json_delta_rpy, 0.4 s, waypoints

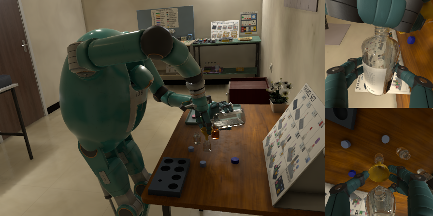R 429 -47 105, 16 9 -98, -49 87 0, 41, tips 0 -30 145, 12 27 146, -12 29 147. L 512 4 130, 69 -73 -1, 1 1 -100, 58, tips 0 39 145, 12 -37 147, -12 -37 147. Base. Camera 627 -1092 587, -32 88 -34, 95 31 -8

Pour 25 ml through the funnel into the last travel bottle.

{"right": {"position": {"x": 0.0, "y": -0.1, "z": 0.4}, "grip": 0.21, "thumb": {"thumb_x": 0.0, "thumb_y": 8.3, "thumb_z": -1.9}, "index": {"index_x": 0.0, "index_y": -6.0, "index_z": -0.8}, "middle": {"middle_x": 0.0, "middle_y": -7.6, "middle_z": -1.7}}, "left": {"position": {"x": -3.5, "y": -2.1, "z": 3.0}, "rotation": {"roll": 2.6, "pitch": -4.2, "yaw": -0.1}, "grip": 0.35, "thumb": {"thumb_x": 0.0, "thumb_y": -29.1, "thumb_z": -7.1}, "index": {"index_x": 0.0, "index_y": 22.0, "index_z": -4.2}, "middle": {"middle_x": 0.0, "middle_y": 24.0, "middle_z": -5.0}}, "base": {"forward": -0.9, "left": -0.1, "turn_left": 0.0}}
